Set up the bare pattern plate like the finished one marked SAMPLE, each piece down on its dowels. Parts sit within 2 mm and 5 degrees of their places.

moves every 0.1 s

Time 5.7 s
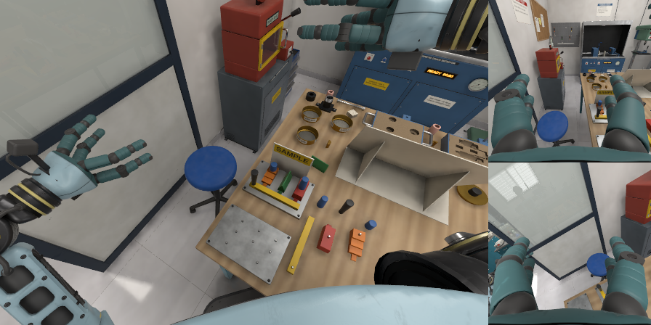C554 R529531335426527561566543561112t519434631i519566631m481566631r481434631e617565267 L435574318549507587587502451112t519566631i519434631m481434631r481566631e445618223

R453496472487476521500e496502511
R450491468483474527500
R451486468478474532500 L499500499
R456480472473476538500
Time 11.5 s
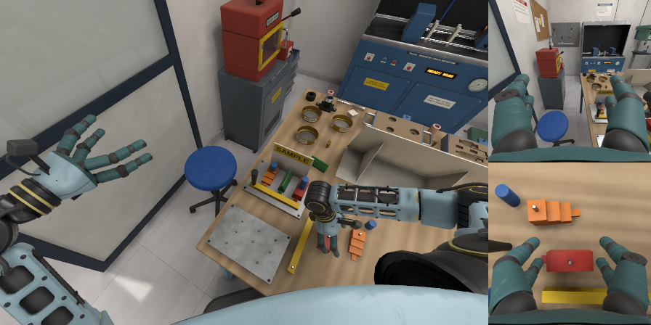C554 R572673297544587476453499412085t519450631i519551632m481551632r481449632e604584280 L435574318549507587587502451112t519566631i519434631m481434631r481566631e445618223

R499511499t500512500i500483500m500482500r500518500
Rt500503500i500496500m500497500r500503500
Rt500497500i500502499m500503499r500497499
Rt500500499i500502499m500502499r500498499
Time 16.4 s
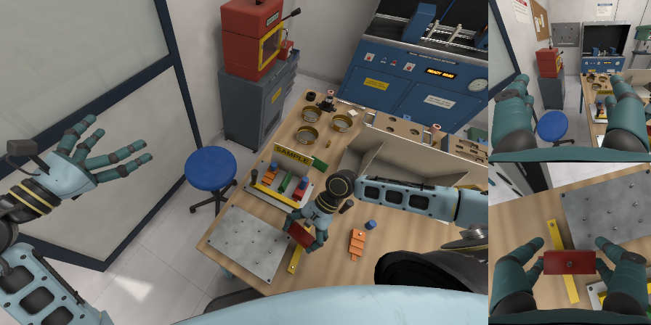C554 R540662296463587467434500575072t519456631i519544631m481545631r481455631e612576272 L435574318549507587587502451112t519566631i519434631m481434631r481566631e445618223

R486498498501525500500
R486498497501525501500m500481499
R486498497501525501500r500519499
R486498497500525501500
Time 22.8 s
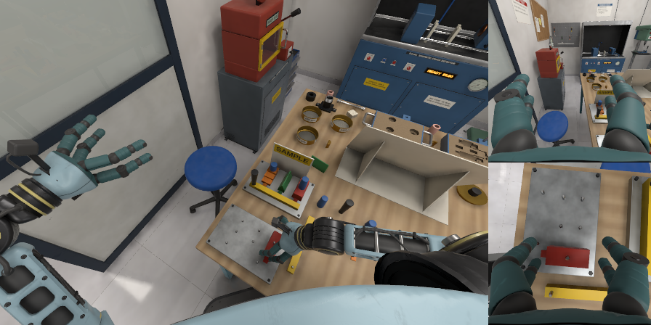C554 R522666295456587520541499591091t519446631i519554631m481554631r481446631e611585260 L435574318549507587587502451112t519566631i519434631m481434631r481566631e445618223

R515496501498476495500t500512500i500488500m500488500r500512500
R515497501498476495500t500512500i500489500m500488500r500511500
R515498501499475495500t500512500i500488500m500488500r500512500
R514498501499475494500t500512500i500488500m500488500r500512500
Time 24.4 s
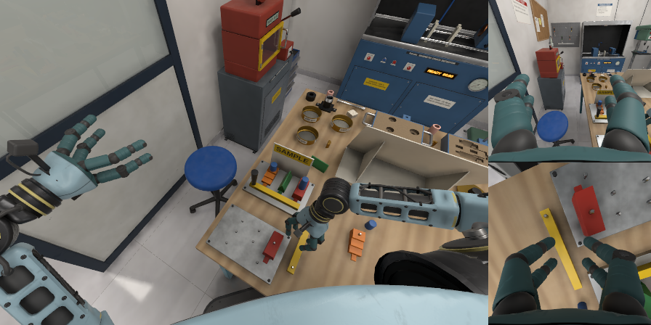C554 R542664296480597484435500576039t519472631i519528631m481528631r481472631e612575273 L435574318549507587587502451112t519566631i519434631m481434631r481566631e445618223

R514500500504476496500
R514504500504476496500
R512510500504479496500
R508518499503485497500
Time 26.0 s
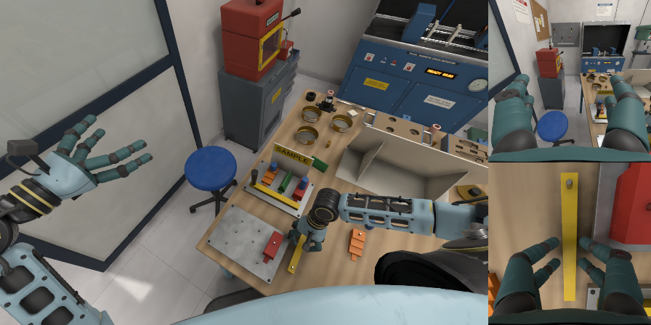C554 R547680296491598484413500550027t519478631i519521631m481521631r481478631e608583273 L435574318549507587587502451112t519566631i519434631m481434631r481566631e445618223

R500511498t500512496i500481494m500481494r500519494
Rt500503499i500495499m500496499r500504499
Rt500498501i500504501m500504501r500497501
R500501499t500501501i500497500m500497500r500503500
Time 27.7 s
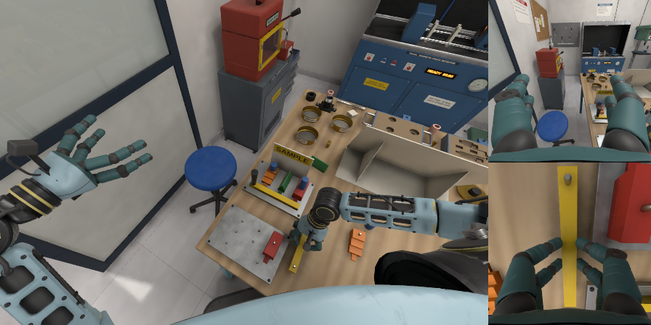C554 R547677296491598484413500550015t519484629i519515630m481515630r481484630e608582273 L435574318549507587587502451112t519566631i519434631m481434631r481566631e445618223

R500486499
R499472499
R498457498501501500500
R496449498500504500500
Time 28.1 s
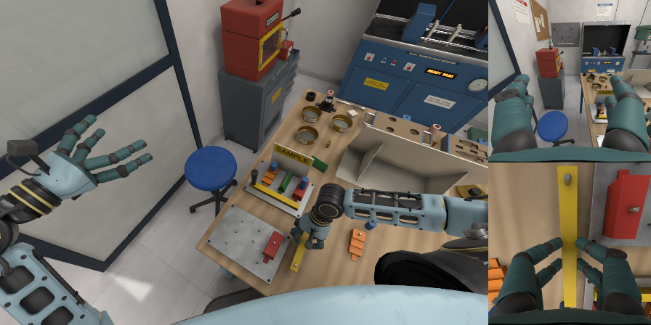C554 R547670296491598485413500550015t519484629i519515630m481515630r481484630e611578273 L435574318549507587587502451112t519566631i519434631m481434631r481566631e445618223

R490451497500509500500
R483459496500515500500
R477474494500520500500
R473487494500523500500
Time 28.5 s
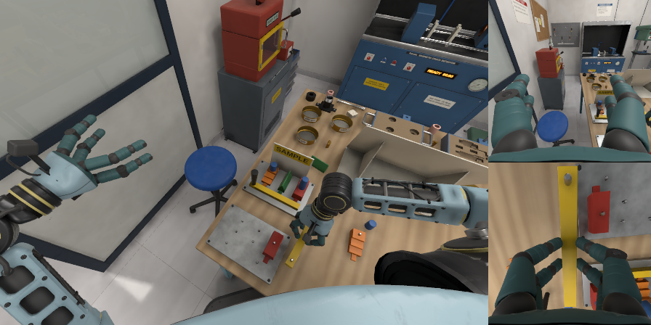C554 R543656296489599487421500562015t519484629i519515630m481515630r481484630e613573274 L435574318549507587587502451112t519566631i519434631m481434631r481566631e445618223

R472497494499524500500
R472501495500525501500e490518504
R472502494500525501500
R472502494500525501500
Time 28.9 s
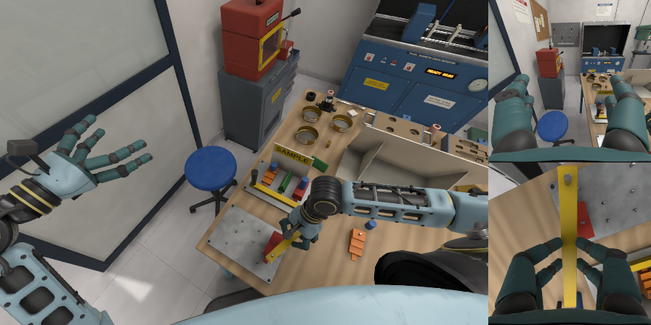C554 R534656294486598490441500581015t519484629i519515630m481515630r481484630e610578275 L435574318549507587587502451112t519566631i519434631m481434631r481566631e445618223

R471501494500525500500
R471502494500525500500
R472502494500525500500
R472502494500525500500
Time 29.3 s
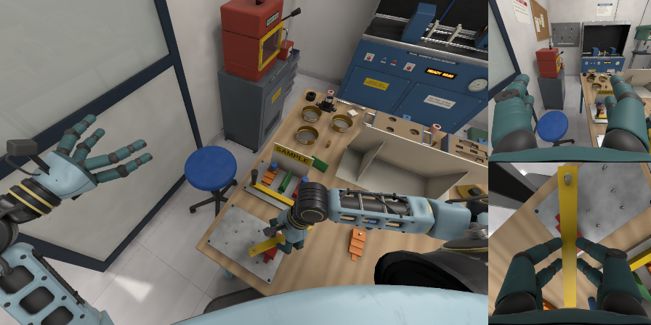C554 R525657293484598494467500594015t519484629i519515630m481515630r481484630e605586275 L435574318549507587587502451112t519566631i519434631m481434631r481566631e445618223

R472502494500525500500
R472502494501525500500
R472502494501525500500
R472502494500525500500
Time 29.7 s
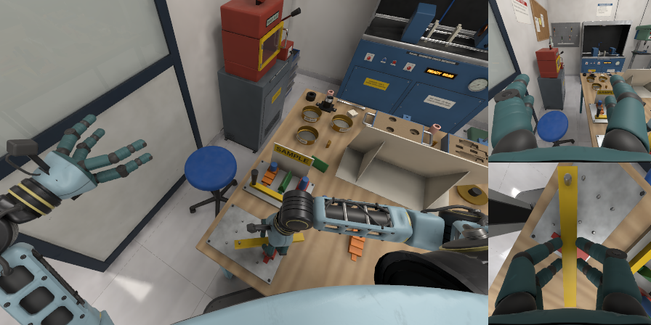C554 R516658291483599499494500600015t519484629i519515630m481515630r481484630e598595274 L435574318549507587587502451112t519566631i519434631m481434631r481566631e445618223

R471501494500525500500
R471501494500525501500
R472502494500525500500
R472502494500525500500
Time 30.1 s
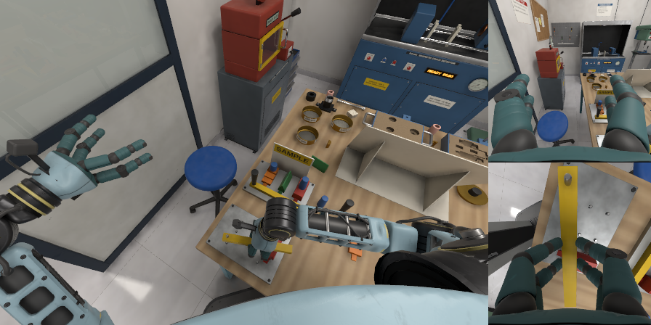C554 R506659290483599503523501597015t519484629i519515630m481515630r481484630e590603271 L435574318549507587587502451112t519566631i519434631m481434631r481566631e445618223

R473506494500524500500
R474511494501523500500t500520491i500466479
R480521496501518500500
R486529497501513500500e484510492
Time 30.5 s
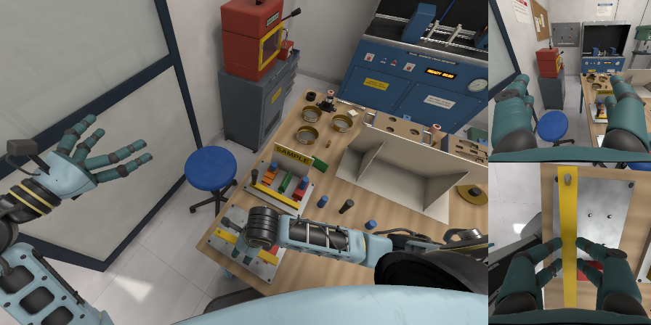C554 R498662289485599508547500588015t519484629i519515630m481515630r481484630e580610268 L435574318549507587587502451112t519566631i519434631m481434631r481566631e445618223

R492532498
R496530498500503501500
R499521499
hold
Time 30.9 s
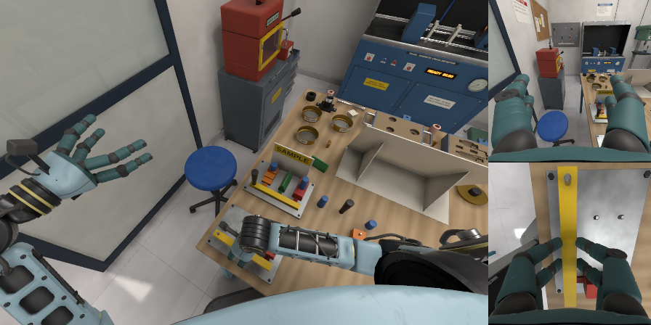C554 R496672289486599509553500585015t519484629i519515630m481515630r481484630e578612266 L435574318549507587587502451112t519566631i519434631m481434631r481566631e445618223

R501504499
hold
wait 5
R501500500
hold
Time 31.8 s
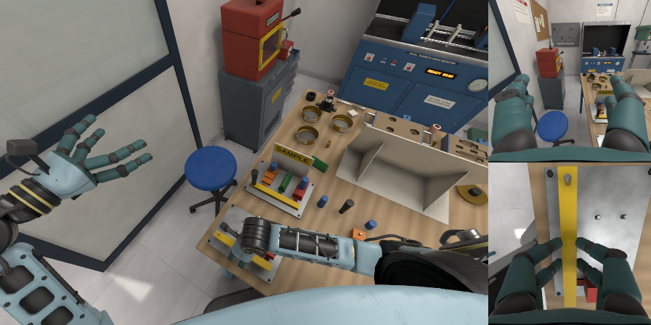C554 R496673289485599509553500585015t519484629i519515630m481515630r481484630e578612266 L435574318549507587587502451112t519566631i519434631m481434631r481566631e445618223

hold
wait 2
R500500498
R500503498
R500505497501500500500
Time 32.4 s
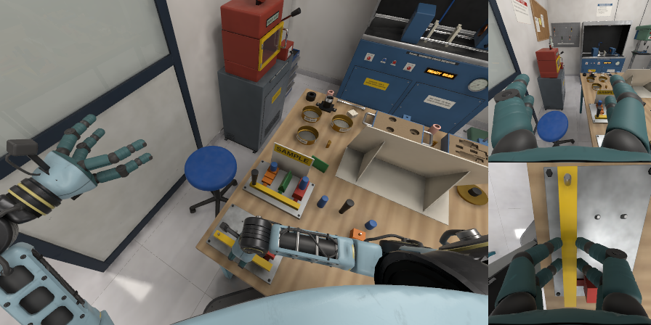C554 R496674289485599509553500585015t519484629i519515630m481515630r481484630e578612266 L435574318549507587587502451112t519566631i519434631m481434631r481566631e445618223

R500506498
R500506498
R500506499
R500506499
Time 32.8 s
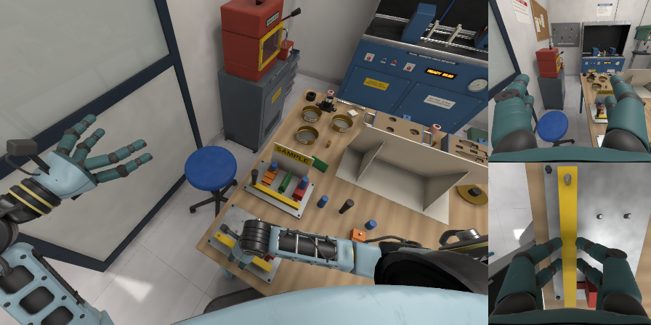C554 R496676288485598509553500585015t519484629i519515630m481515630r481484630e578612265 L435574318549507587587502451112t519566631i519434631m481434631r481566631e445618223

R500507499
R500507499m500466478r500534479
R500507499
R500505499
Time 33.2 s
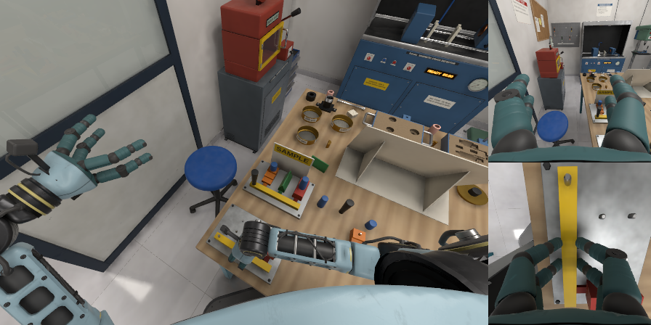C554 R496678288485598509553500585015t519484629i519515630m481515630r481484630e577612265 L435574318549507587587502451112t519566631i519434631m481434631r481566631e445618224

hold
R501502499
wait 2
Rt500513495i500476488m500476488r500524488
R501501499t500503499i500494498m500494498r500506498
Rt500498500i500502500m500502500r500498500
Rt500497500i500504500m500504500r500497500
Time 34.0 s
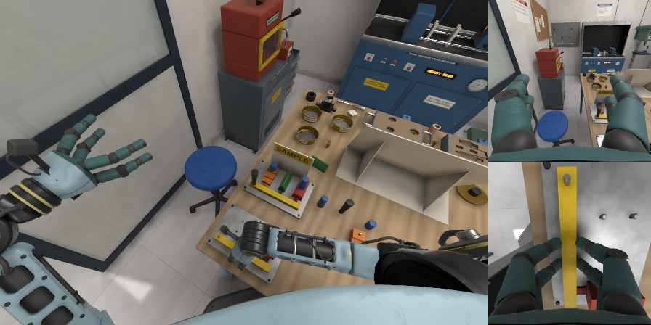C554 R496678289485598509552500585018t519482630i519516630m481516630r481483630e577612265 L435574318549507587587502451112t519566631i519434631m481434631r481566631e445618224

Rt500494500i500508500m500507500r500494500
Rt500493501i500509501m500509501r500492501
Ri500507501m500510501r500491501
Rt500497501m500510502r500491502
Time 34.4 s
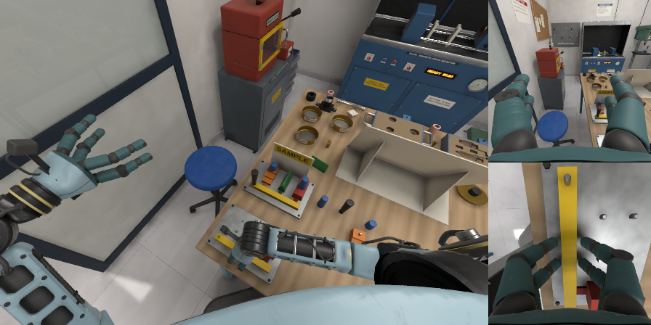C554 R496679288485598509552500585033t519475631i519524631m481522630r481478630e577612265 L435574318549507587587502451112t519566631i519434631m481434631r481566631e445618224

R501494499m500509502r500491502
R501482500
R504467506500503501500t500488500i500513500m500515500r500484500
R508456515501507501500t500476500i500524500m500521499r500478499e510493509
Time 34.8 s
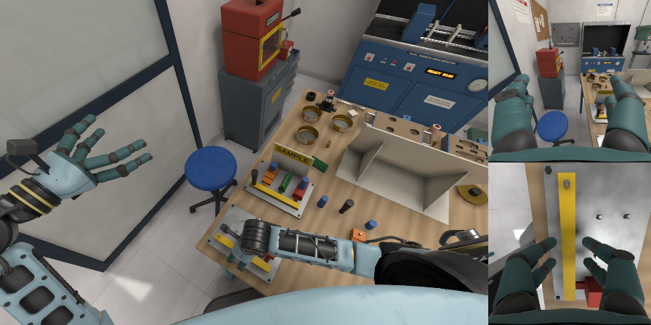C554 R496674289485598509553500585038t519472631i519527631m481532632r481468632e578612265 L435574318549507587587502451112t519566631i519434631m481434631r481566631e445618224

R515456528501513501500t500471500i500530500m500526499r500474499
R522463541501518501500m500519500r500481500
R527470550502522502500m500511500
R529475554502524502500
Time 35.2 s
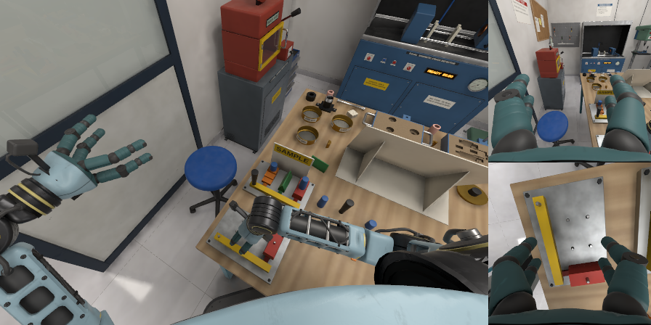C554 R502661301485598513567500574094t519444631i519555631m481556631r481444631e582609268 L435574318549507587587502451112t519566631i519434631m481434631r481566631e445618224

R531477555502525502500
R531478555503525501500t500499500
R533478554503525501500e508491512
R534478553503525501500e507491512
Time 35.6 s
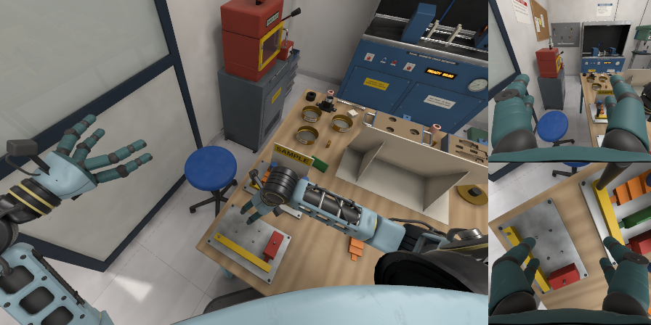C554 R513654319488597519585500552097t519443631i519557631m481557631r481443631e585606271 L435574318549507587587502451112t519566631i519434631m481434631r481566631e445618223

R536478551503526501500e506491512
R537478550503526501500
R538478548504525501500
R540478547504525500500
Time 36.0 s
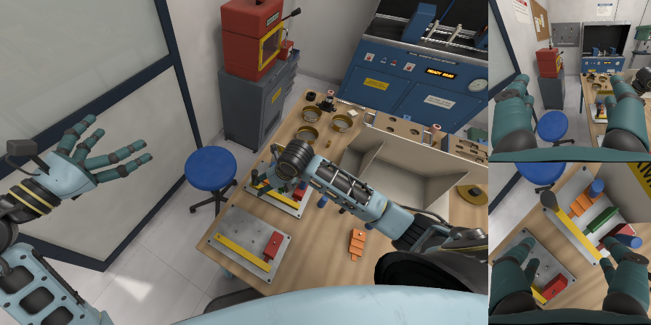C554 R525647336493597524597501526098t519443631i519557631m481557631r481443631e587603274 L435574318549507587587502451112t519566631i519434631m481434631r481566631e445618223

R542478545504525500500
R543478544503525500500
R544478542503525499500
R546478540503525499500e502490515
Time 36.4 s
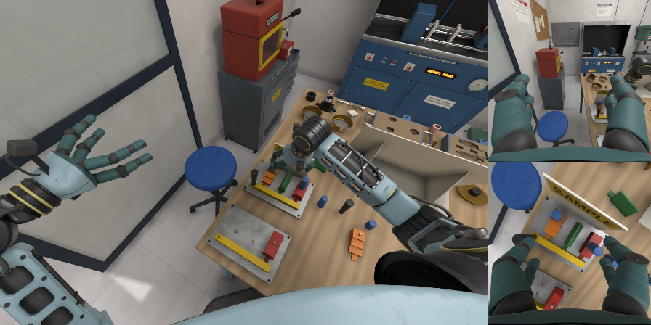C554 R539640351500596529600501498098t519443631i519557631m481557631r481443631e588601278 L435574318549507587587502451112t519566631i519434631m481434631r481566631e445618223

R548478539503525499500e502489515
R549478537504525499500e502488515
R550478536504525499500e500488516
R552478535504525498500e499488517
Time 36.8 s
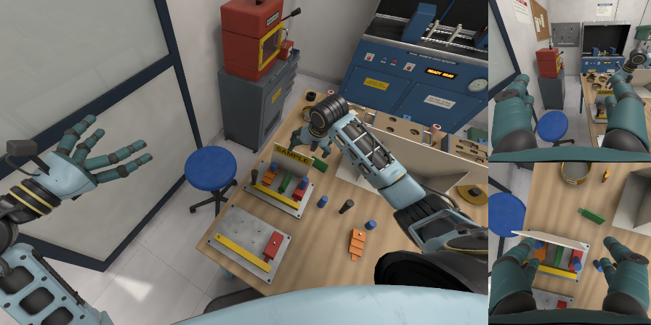C554 R555633364509595530595501470098t519443631i519557631m481557631r481443631e589598283 L435574317549507587587502451112t519566631i519434631m481434631r481566631e445618223

R553478534503526498500e498487519
R553479534503525498500e497485521
R551488531503524498500
R546504527503521498500
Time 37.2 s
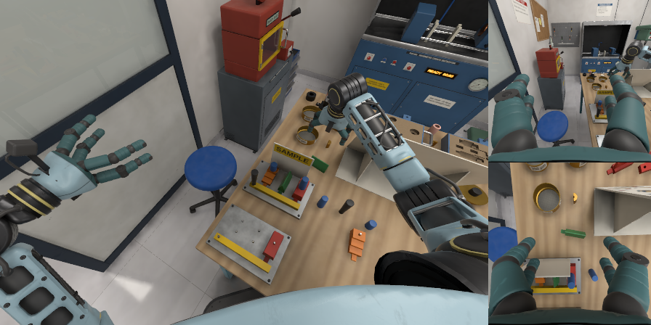C554 R573627375519594529583500444098t519443631i519557631m481557631r481443631e588593289 L435574317549507587587502451112t519566631i519434631m481434631r481566631e445618223

R536520520502516498500
R523534513502511498500
R512542506
R504546502
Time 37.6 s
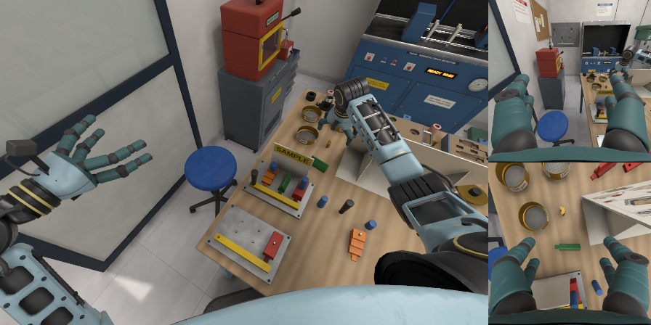C554 R583636381524593527573500432098t519443631i519557631m481557631r481443631e585593291 L435574317549507587587502451112t519566631i519434631m481434631r481566631e445618223

R500548499
R498548498
R498548498
R498548498
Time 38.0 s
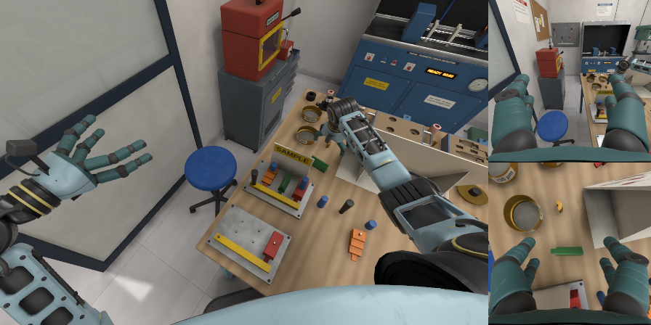C554 R583651381525593527573500431098t519443631i519557631m481557631r481443631e581596291 L435574317549507587587502451112t519566631i519434631m481434631r481566631e445618223

R499545498
R498539498500500500500
R498529498
R499517498
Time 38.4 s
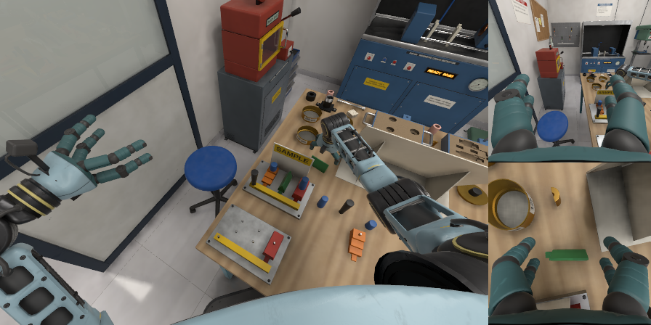C554 R583665381525593527573500431098t519443631i519557631m481557631r481443631e577598292 L435574317549507587587502451112t519566631i519434631m481434631r481566631e445618223

R499508498
hold
hold
hold
